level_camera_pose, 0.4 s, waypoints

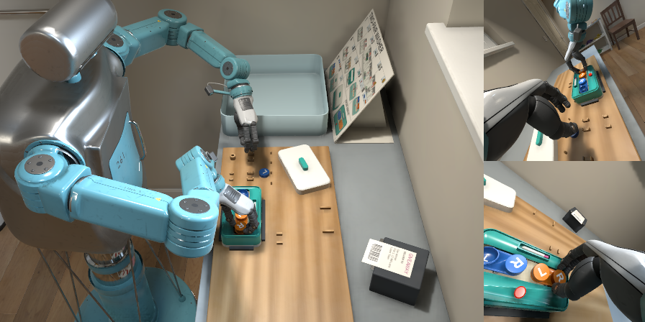R -53 987 820, 0 100 0, 91 1 -41, 25, tips 15 25 124, 24 65 125, 7 65 125. L -35 938 1081, -1 97 -24, -38 22 90, 33, tips 15 -23 125, 24 -71 125, 6 -71 125. Base. Camera 1067, -3 68 73, 100 5 0
R487747455500600500591501459025t500500500i500500500m500500500 L491735520499597476462522590033t500500500i500500500m500500500 B500500500

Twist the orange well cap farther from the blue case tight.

R487747455500600500567500426024t500499500i500501500m500501500
